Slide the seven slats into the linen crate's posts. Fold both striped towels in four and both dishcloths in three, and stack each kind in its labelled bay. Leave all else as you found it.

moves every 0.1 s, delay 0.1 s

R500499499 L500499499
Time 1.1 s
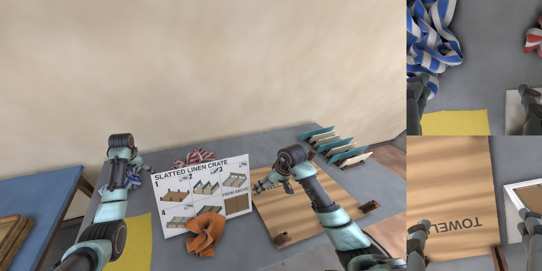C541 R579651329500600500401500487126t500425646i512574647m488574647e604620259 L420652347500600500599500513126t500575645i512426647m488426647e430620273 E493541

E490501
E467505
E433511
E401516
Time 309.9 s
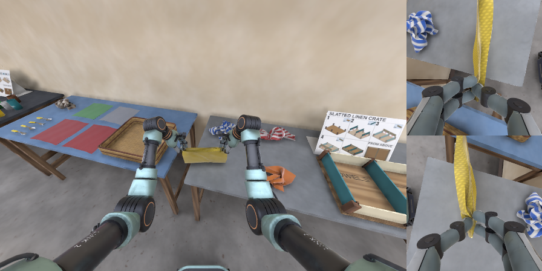C542 R527634375468589532506469595000t500489646i512506647m488506647e548616285 L473638378540587530496534406000t500505642i512496644m488495645e448616286 E500542

R501471498508497501500 L496475495506498501500
R501472499508497501500 L496475495506498500500
R502475499507498501500t500522488 L496477495506498500500
R502478499506498501500 L496481496505499501500
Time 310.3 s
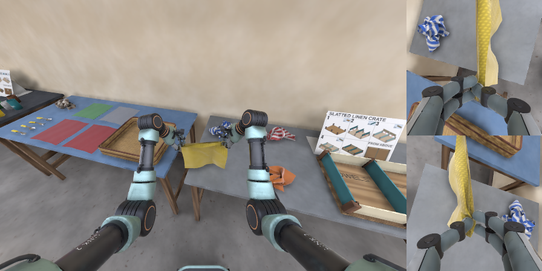C542 R527622375464585540502458591000t500490646i512506647m488506647e548616285 L472628376539584538499542409000t500505642i512496644m488495644e449617284 E500542

R502484499504499501500 L497486497503499501500
R502489499503499500500 L498489498502499501500
hold
R502498500
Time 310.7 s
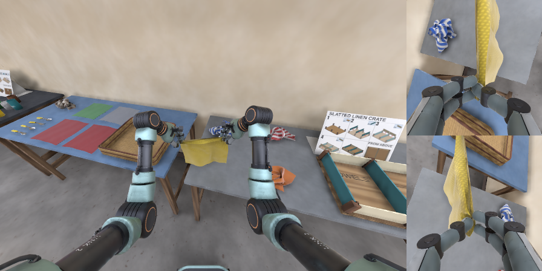C542 R527615375462581544500452588000t500490646i512506647m488506647e549616286 L471621375537582543501547412000t500505642i512496644m488495644e450618284 E500542

hold
hold
hold
hold
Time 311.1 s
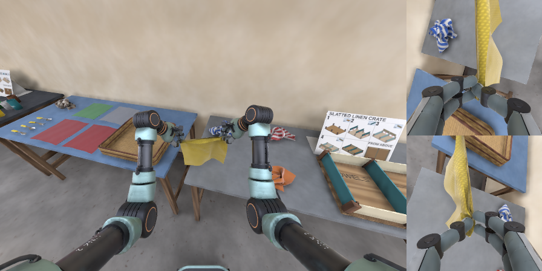C542 R526615375462581545499452588000t500490646i512506647m488506647e549615286 L471621375537582544501547412000t500505642i512496644m488495644e450618284 E500542

hold
hold
hold
hold
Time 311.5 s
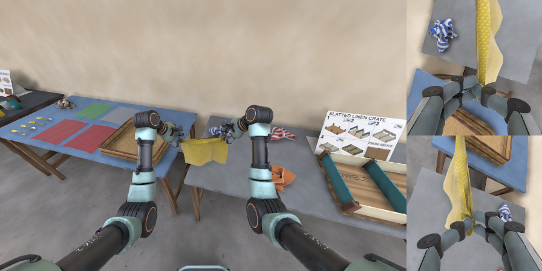C542 R526615375462581545499452587000t500490646i512506647m488506647e549615286 L471621375537582544501547412000t500505642i512496644m488495644e450618284 E500542

hold
hold
hold
hold
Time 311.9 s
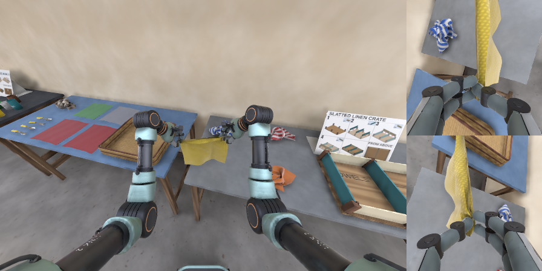C542 R526615375462581545499452587000t500490646i512506647m488506647e549615286 L471621375537582544501547412000t500505642i512496644m488495644e450618284 E500542

hold
hold
hold
hold
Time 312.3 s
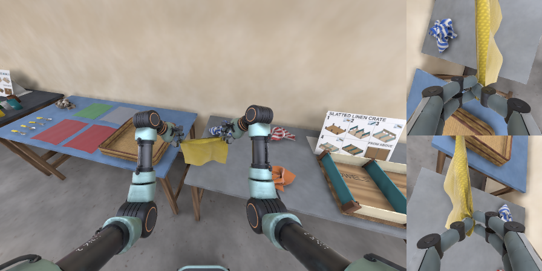C542 R526615375462581545499452587000t500490646i512506647m488506647e549615286 L471621375537582544501547412000t500505642i512496644m488495644e450618284 E500542

hold
hold
hold
hold
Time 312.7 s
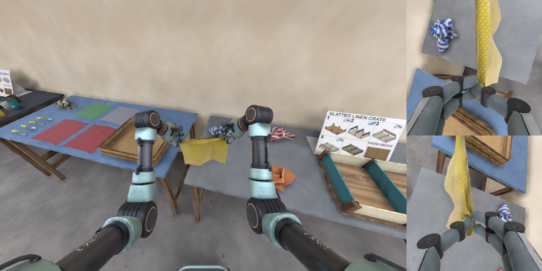C542 R526615375462581545499452587000t500490646i512506647m488506647e549615286 L471621375537582544501547412000t500505642i512496644m488495644e450618284 E500542

hold
hold
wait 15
B503500496
B512500484
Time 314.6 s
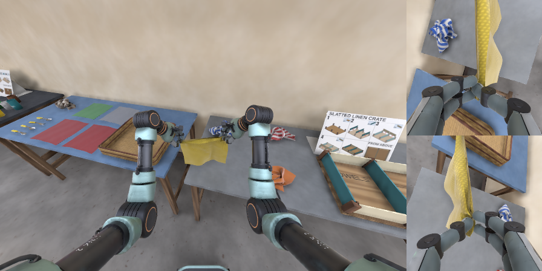C542 R526615375462581545499452587000t500490646i512506647m488506647e549615286 L471621375537582544501547412000t500505642i512496644m488495644e450618284 E500542

R503500500 B525499466
B537499450
B544498439
B545498439
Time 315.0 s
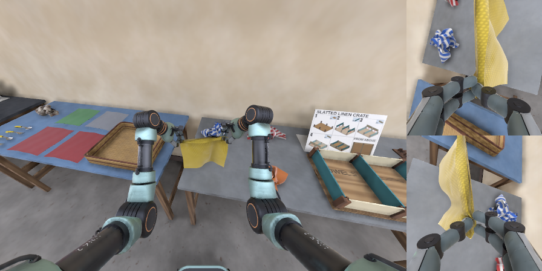C542 R527614376462581545499451587000t500490646i512506647m488506647e549616287 L472620376537582544501547412000t500505642i512496644m488495645e450618285 E500542

B540498445
B531499457
B516499476
hold
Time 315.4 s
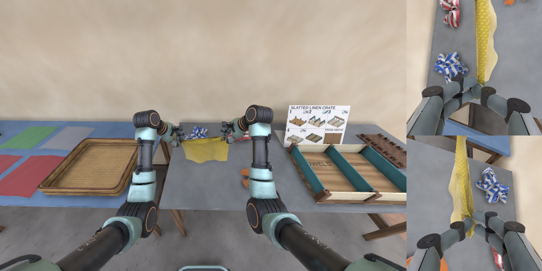C542 R526615375462581544500452588000t500490646i512506647m488506647e548615284 L471621374537582543501546411000t500505642i512496644m488495645e450617282 E500542

hold
hold
hold
hold
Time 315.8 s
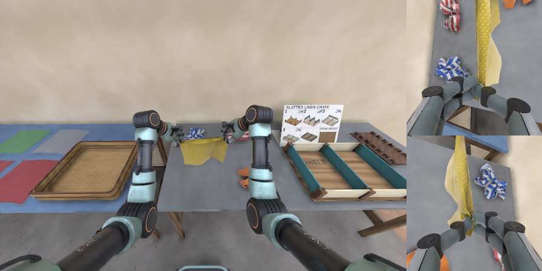C542 R527614375462581545499451587000t500490646i512506647m488506647e549616286 L472620375537582544501547412000t500505642i512496644m488495645e450618284 E500542

hold
hold
hold
R500499504500500500500 L500499504
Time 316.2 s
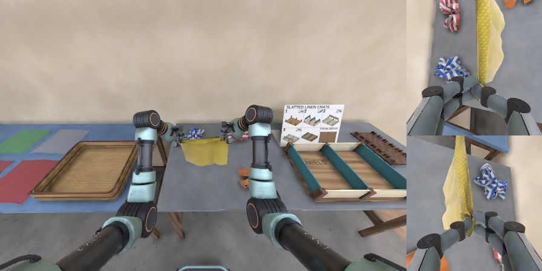C542 R527615375462581545499452588000t500490646i512506647m488506647e549615286 L471621375537582544501547412000t500505642i512496644m488495645e450617283 E500542

R501500510 L500500510
R502501518501501499500 L499500518501500500500
R503501523 L499500524502500501500
R503502527501501499500 L498499528502500501500
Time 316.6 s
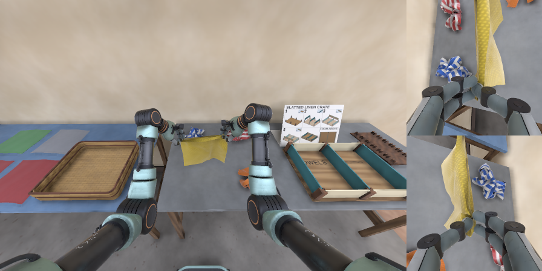C542 R526615379462581545499451587000t500490646i512506647m488506647e549613288 L472621379537582544501547412000t500505642i512496644m488495645e449615286 E500542

R503503529502501499500 L499499529502500501500
R503505527502501499500 L498499528503499501500
R504505524502501499500 L498499525503499501500
R504506520502502499500 L498499520503500502500
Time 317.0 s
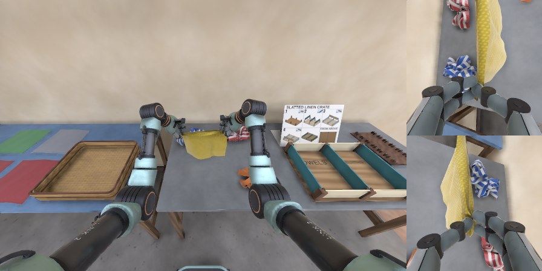C542 R527616391463580547499450586000t500490646i512506647m488506647e551607294 L472621391536581546501549413000t500505642i512496644m488495645e449609293 E500542

R503508516502502498500 L498500516503500502500
R503511511 L498502511
R503513506 L498505507
R503519504499501499500 L498514504499499501500
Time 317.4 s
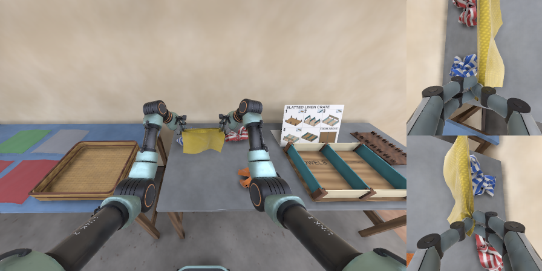C542 R527620398465580549500448585000t500490646i512506647m488506647e551604297 L472621398535580549500552415000t500505642i512496644m488495645e449605296 E500542

R503524501497501499500 L498523501497500501500
R502524496496501500500 L498524496496500500500
R502523490495500500500 L497522490495500500500
R503521484495500499500 L497520484495500500500
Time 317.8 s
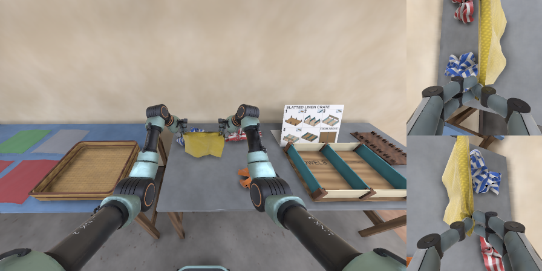C542 R527629399465582546500451587000t500490646i512506647m488506647e552605296 L472629399535582546500549413000t500505642i512496644m488495645e448605296 E500542

R503519481494500499500 L498519481494500500500
R502518480493500500500 L498518481493500500500
R502517481493500500500 L498517482493500500500
R503517481492501500500 L498517481493500500500
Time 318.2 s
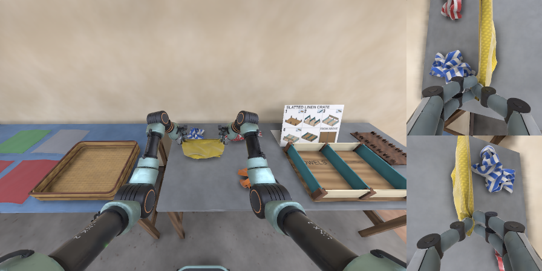C542 R527637392465585539500458591000t500490646i512506647m488506647e552609293 L472637392535585539500541409000t500505642i512496644m488495645e448609293 E500542

R503516481492501500500 L498516480493500500500
R503517480492500500500 L498516479492501500500
R502516479492500500500 L498515480492501500500
R502516479492500500500 L497515480492500500500
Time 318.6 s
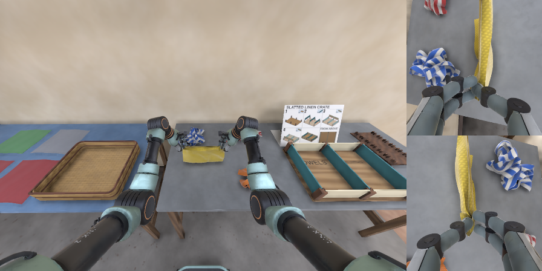C542 R527643384464589530500468595000t500490646i512506647m488506647e552612290 L472644384536589530500532405000t500505642i512496644m488495645e448612290 E500542

R502516479492500500500 L497515479493500500500
R503516479492500500500 L498515479493500500500
R503516479492500500500 L498516479492500500500
R502516480492500500500 L498515480492501500500
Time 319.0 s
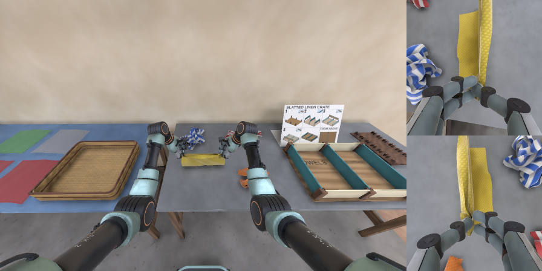C542 R527650376463591520500479598000t500490646i512506647m488506647e552615287 L472650376536591521501522402000t500505642i512496644m488495645e448615286 E500542

R502516480492500500500 L498516480492501500500
R502515480492500500500 L498515480492500499500
R503516479492501499500 L498515479491500499500
R503516478492501499500 L498515479492500500500m500518490
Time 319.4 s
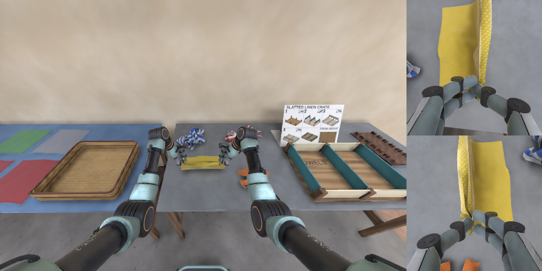C542 R527656368463592510500490599000t500490646i512506647m488506647e552618284 L472657367537592510500511401000t500504642i512496644m488495645e448618283 E500542

R502515478492500500500 L498515479492500500500t500479487
R502515478492500500500 L498514479492500500500
R502514479492500500500 L498513479492500500500
R502513478491500500500 L498513478492500499500
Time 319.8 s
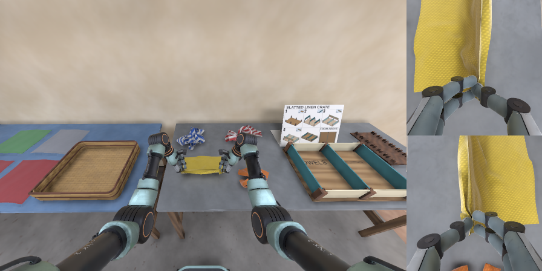C542 R527663359462593500500500600000t500490646i512506647m488506647e552620280 L472663359537593500500499400000t500504642i512496644m488495645e448620281 E500542

R502513477491500500500 L498513477492500499500
R502512477492500500500i500483492 L497512478492500500500
R502512477492500500500 L497511477492501500500
R503512477492501501500 L498511477492500499500
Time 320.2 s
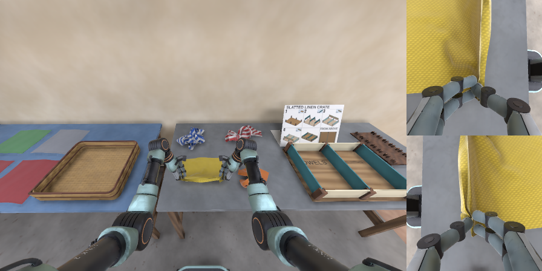C542 R527668350462592489500512599000t500490646i512505646m488506647e553623277 L472668350538592489501488401000t500504642i512496644m488495645e447623277 E500542

R503512476492501501500 L498511476492500499500
R502511474492500501500 L498511476493500499500
R502510475493500501500 L497510476493500499500
R502511483495500500500 L497511483495500499500
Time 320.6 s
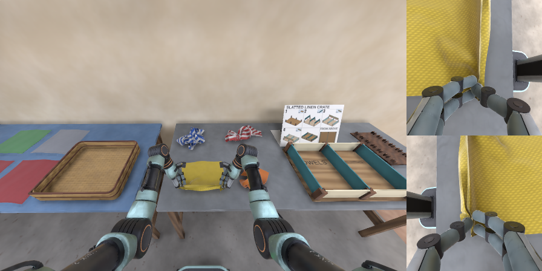C542 R527673340460589479500523597000t500490646i512505647m488506647e553626273 L472673340540590480500478403000t500504642i512496644m488495645e447626273 E500542

R503513492497501500500 L498512492497500499500
R503512499 L498511499
R503510501 L498509502
R502506501 L498506501
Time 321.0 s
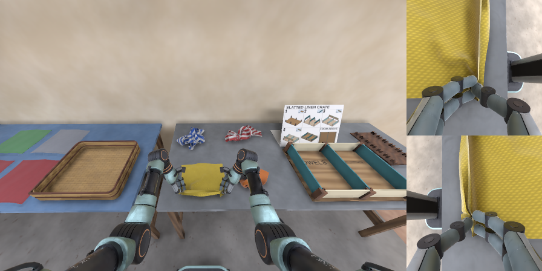C542 R527677336459588476500527596000t500490646i512505647m488506647e554627271 L472677336541588475500473404000t500504642i512496644m488495645e446627271 E500542

R502502500
L498500500
hold
hold
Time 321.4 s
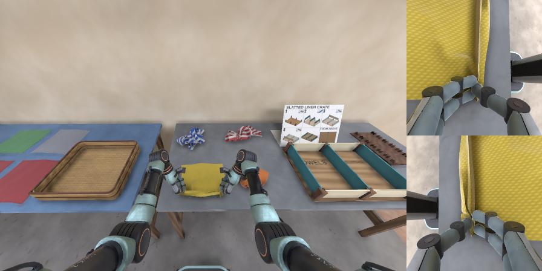C542 R527679336459588475500527596000t500490646i512505647m488506647e554626271 L472679336541588475500473404000t500504642i512496644m488495645e446626271 E500542

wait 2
Rt500518491i500488494m500487493 Lt500484490i500512493m500514492
Rt500501496i500504498m500503497 Lt500502499i500496499m500498499
Rt500484500i500520500m500519500 Lt500521503i500480502m500480502
Rt500479500i500523500m500523500 Lt500527504i500475502m500476502
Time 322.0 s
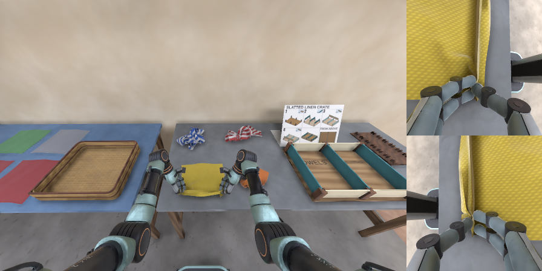C542 R527679336459588475500527596000t500491644i512507645m488507645e554626271 L472679337541588475500473404000t500505641i512493644m488493645e446626271 E500542

Rt500480502i500521501m500521501 Lt500525503i500478502m500478501
Ri500511500m500511500 Lt500512501i500489501m500489500
Rt500497500 Lt500504500m500496500
Ri500501500
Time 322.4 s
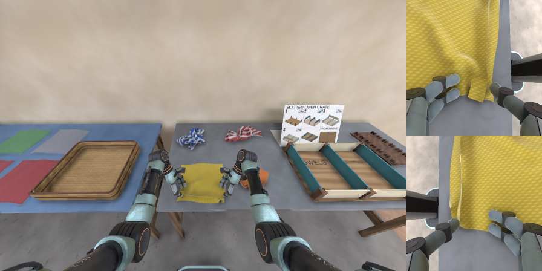C542 R528679336459588475500527596044t500469646i512530646m488529646e554626271 L471679337541588475500473404045t500532645i512470647m488470646e446626271 E500542

hold
hold
hold
hold
hold
Lm500499501
Rm500501500
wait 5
Rm500501501
hold
hold
R501495500 L500496499m500498500
R501490500501499500500m500502500 L500491499
R501485501502499500500m500500499 L499485500502500500500m500499500
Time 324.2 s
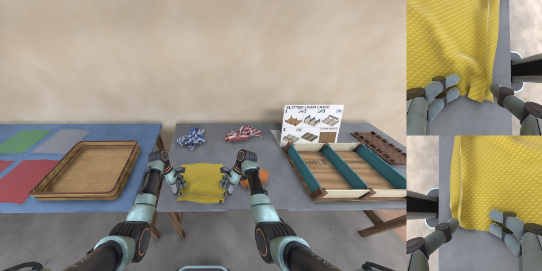C542 R528678336459588475500527596044t500469645i512530646m488530647e554626271 L471678337541588475500473404045t500532645i512470647m488470647e446626271 E500542

R501482501503500500500 L499480502503500500500m500501500
R501480505504500498500 L499480504504500502500
R500482508505499497500 L500482508505500503500
R499484514506499497500 L501485513505501504500
